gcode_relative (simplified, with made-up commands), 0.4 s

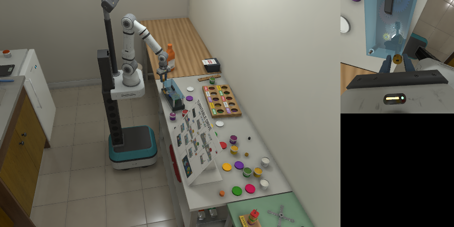R 331 -136 142, 1 0 -100, -89 -45 -1, 33. Base. Camera 24 -1991 1462, 14 73 -67, 98 -18 1

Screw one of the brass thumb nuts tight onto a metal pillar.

G91 G1 X0.0 Y0.0 Z0.0 A0.2 B0.1 C-39.5 S19.1
